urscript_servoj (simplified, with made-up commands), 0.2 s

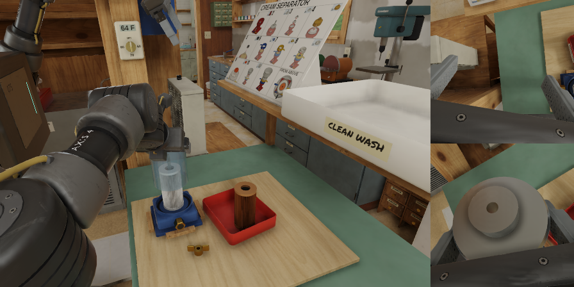R joints 78 65 -67 134 -51 2 -85, 459 -190 230, 32 72 -62, 91 -41 0, 94. L joints 153 -11 -125 72 -70 43 140, 563 24 505, 49 15 -86, -33 -88 -34, 110. Torso joints 767. Base. Camera 351 -792 521, 34 84 -42, 92 -38 -3
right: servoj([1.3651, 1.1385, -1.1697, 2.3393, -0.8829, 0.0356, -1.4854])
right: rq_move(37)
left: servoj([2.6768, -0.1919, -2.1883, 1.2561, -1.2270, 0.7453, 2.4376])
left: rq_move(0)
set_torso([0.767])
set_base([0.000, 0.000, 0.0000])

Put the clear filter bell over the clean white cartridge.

right: servoj([1.2954, 1.1485, -1.2257, 2.3306, -0.8145, -0.0221, -1.5721])
right: rq_move(51)
left: servoj([2.6783, -0.1893, -2.1864, 1.2601, -1.2273, 0.7438, 2.4393])
set_base([0.000, 0.000, -0.0001])
